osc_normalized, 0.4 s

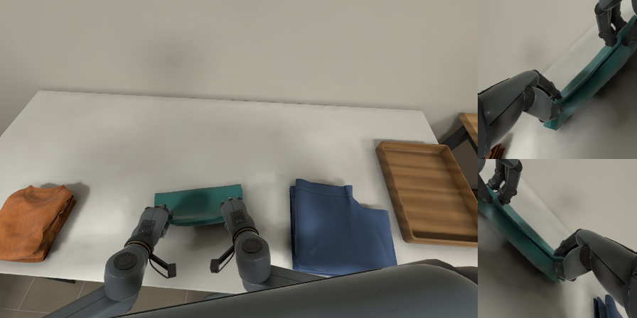R 376 -26 866, 33 -1 -95, 93 17 32, 1, tips 17 43 121, 25 61 125, 6 61 125, -13 54 121. L 383 167 867, 32 -1 -95, -92 23 -31, 2, tips 18 -42 122, 25 -60 125, 6 -60 125, -13 -53 121. Base. Head -9 56. Camera 120 -11 1550, 55 -9 -83, -16 -99 0

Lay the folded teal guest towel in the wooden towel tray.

[0.029, -0.001, 0.047, 0.000, 0.000, 0.000, 1.00, 0.000, 0.000, 0.000, 0.000, 0.000, 0.000, 0.000, 0.000, 0.000, 0.000, 0.000, 0.000, 0.029, 0.001, 0.038, -0.006, 0.008, 0.000, 0.99, 0.000, 0.000, 0.000, 0.000, 0.000, 0.000, 0.000, 0.000, 0.000, 0.000, 0.000, 0.000, 0.000, 0.000, 0.000, 0.000, 0.000]
